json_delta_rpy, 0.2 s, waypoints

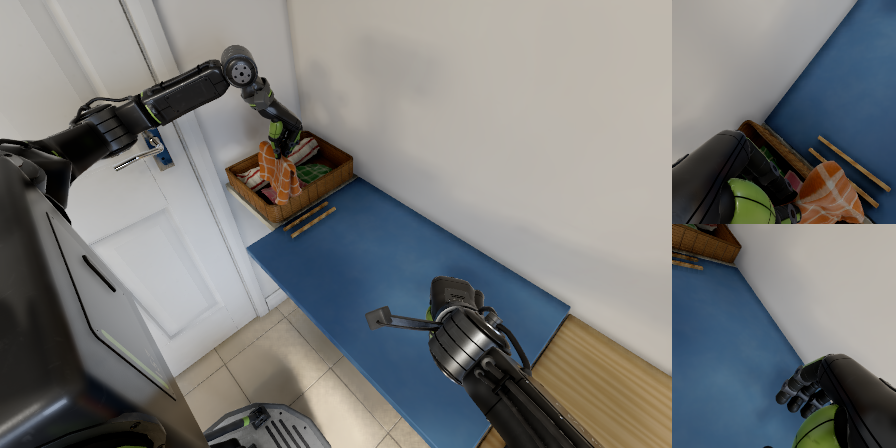R 460 -153 137, 12 7 -99, 84 53 14, 42, tips 15 19 125, 21 76 126, 4 76 125, -12 76 121, -28 77 109. L 510 358 204, -24 7 -97, -93 28 25, 0, tips 14 -35 125, 18 -50 125, 3 -51 125, -13 -47 121, -27 -49 109. Base. Camera 162 -265 669, 44 54 -72, 75 -66 -4

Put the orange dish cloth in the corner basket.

{"right": {"position": {"x": -0.2, "y": -0.2, "z": 0.2}, "thumb": {"thumb_x": 0.1, "thumb_y": 0.2, "thumb_z": 0.0}, "index": {"index_x": 0.0, "index_y": 0.1, "index_z": 0.0}, "middle": {"middle_x": 0.0, "middle_y": 0.2, "middle_z": 0.0}, "ring": {"ring_x": 0.0, "ring_y": -0.5, "ring_z": 0.0}, "little": {"little_x": 0.1, "little_y": 0.2, "little_z": 0.0}}, "left": {"position": {"x": -0.3, "y": 39.1, "z": -2.2}, "rotation": {"roll": 0.2, "pitch": 0.5, "yaw": 7.0}, "thumb": {"thumb_x": 3.3, "thumb_y": -25.5, "thumb_z": -10.5}, "index": {"index_x": 1.1, "index_y": 13.7, "index_z": -5.7}, "middle": {"middle_x": 1.4, "middle_y": 5.9, "middle_z": -3.4}, "ring": {"ring_x": 0.1, "ring_y": -0.6, "ring_z": -0.2}, "little": {"little_x": -0.1, "little_y": 0.1, "little_z": 0.0}}}
